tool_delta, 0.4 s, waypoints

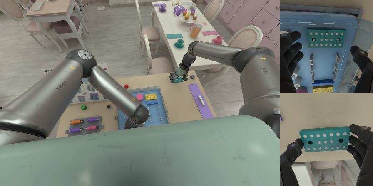R 320 715 510, 0 100 0, -99 0 -15, 85, tips 0 -53 145, 23 50 146, 0 49 146, -23 49 146. L -55 697 82, -12 99 -1, -99 -12 -12, 95, tips 0 57 145, 23 -55 146, 0 -55 146, -23 -55 147. Base. Camera 782, 0 89 47, 100 0 0

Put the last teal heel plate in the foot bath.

R547548456499501499485t500515500i500492500m500492500r500492500 L477536434503496541480t500490500i500512501m500512501r500511500 B500500500
